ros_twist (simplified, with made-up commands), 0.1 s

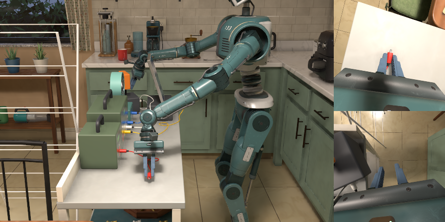R 639 -392 909, 41 -10 -91, 17 -97 18, 30. L 483 620 834, -2 45 -89, 100 3 0, 14. Base. Camera 416 1870 1494, 0 -95 -31, -100 0 0

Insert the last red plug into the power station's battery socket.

right_twist: {linear: {x: 0.000, y: 0.000, z: 0.000}, angular: {x: 0.00, y: 0.00, z: 0.00}}
right_gripper: {position: 0.030}
left_twist: {linear: {x: 0.044, y: -0.172, z: 0.160}, angular: {x: -0.27, y: 0.06, z: -0.93}}
left_gripper: {position: 0.000}
cmd_vel: {linear: {x: 0.000, y: 0.000}, angular: {z: 0.00}}
